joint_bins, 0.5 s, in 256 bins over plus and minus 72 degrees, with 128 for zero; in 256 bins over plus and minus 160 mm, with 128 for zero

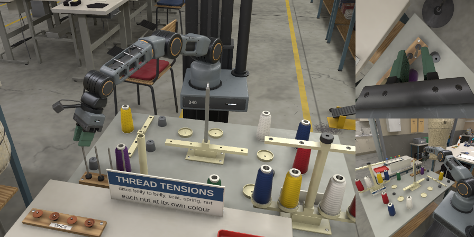R joints 28 63 37 -8 54 -161, 680 -355 950, 33 -31 -89, -69 -72 -1, 26. Torso joints 462. Camera 1496 58 1566, -84 -11 -53, -12 99 -2

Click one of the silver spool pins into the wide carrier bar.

128 132 134 127 118 130 70 128
